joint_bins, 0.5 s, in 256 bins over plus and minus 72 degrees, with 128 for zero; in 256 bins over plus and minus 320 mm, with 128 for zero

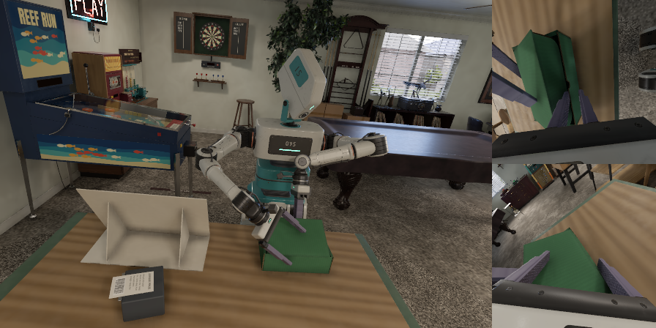R joints 85 29 -94 65 -43 58 -28, 582 -18 921, 0 77 -63, 72 -44 -54, 120. L joints 110 15 -108 113 -99 74 10, 440 17 913, 37 0 -93, -93 0 -37, 23. Torso joints 324. Base. Camera 1369 -259 1548, -92 4 -38, 1 100 9

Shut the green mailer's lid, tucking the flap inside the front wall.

128 129 129 130 127 127 124 239 133 131 133 137 132 132 133 47 128 128 128 128
